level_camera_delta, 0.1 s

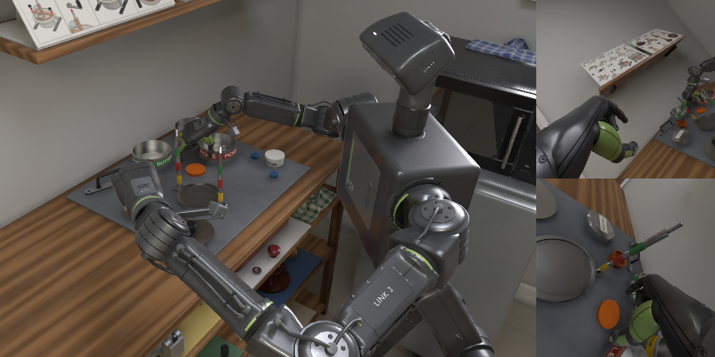R -180 860 1382, -7 97 25, -96 0 -30, 49, tips 15 3 124, 16 91 125, 6 44 75, -10 40 66, -22 39 60. L -211 591 814, -30 71 64, 31 71 -64, 23, tips 15 -20 125, 15 -74 125, 6 -43 74, -9 -40 66, -21 -39 60. Base. Camera 933, 3 56 83, 100 -5 0

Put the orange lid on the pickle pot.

R499504500500500500499t500500500i500500500m500499500r500500500l500501500 L500500500500500500500t500500500i500500500m500500499l500500500 B500500500
